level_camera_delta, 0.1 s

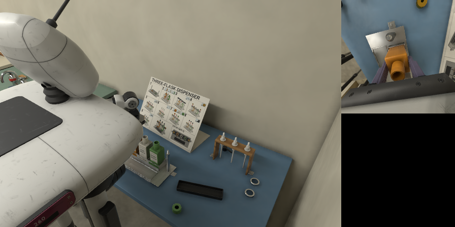R -186 744 887, -1 100 1, 59 0 81, 51. Base. Camera 852, -1 56 83, 100 1 0

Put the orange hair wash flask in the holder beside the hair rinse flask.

R501501500500500500515 B500500500
